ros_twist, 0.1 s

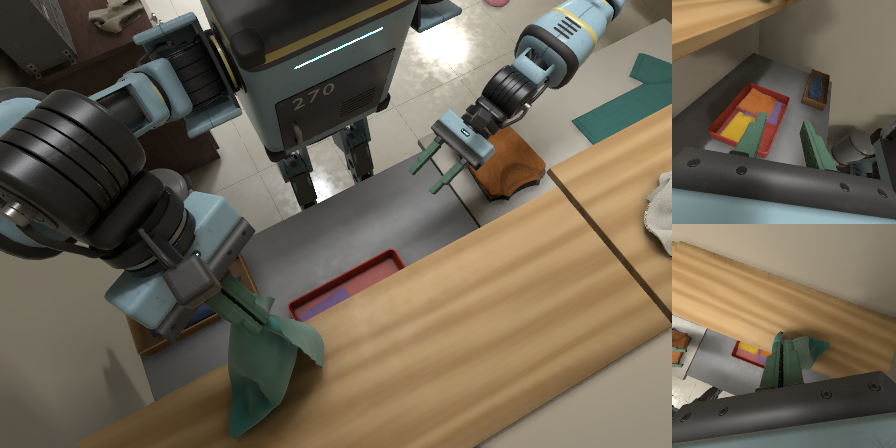R 502 -296 643, 47 18 -86, 53 -84 11, 2. L 341 58 336, 17 -87 -45, -98 -20 0, 45. Base. Camera 610 -234 1045, -35 13 -93, 47 88 -6

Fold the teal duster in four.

right_twist: {linear: {x: -0.079, y: 0.090, z: 0.036}, angular: {x: -0.23, y: -0.07, z: 0.38}}
right_gripper: {position: 0.003}
left_twist: {linear: {x: -0.001, y: 0.004, z: 0.017}, angular: {x: -0.08, y: -0.03, z: 0.00}}
left_gripper: {position: 0.045}
cmd_vel: {linear: {x: 0.000, y: 0.000}, angular: {z: 0.00}}
